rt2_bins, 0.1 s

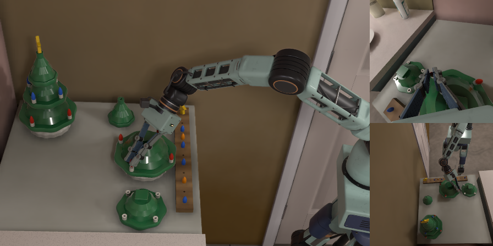R 719 81 106, 42 54 -73, 79 -61 0, 12. Camera 434 1155 1269, 9 -73 -67, -98 -18 6

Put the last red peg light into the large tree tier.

0 128 128 126 128 128 128 255
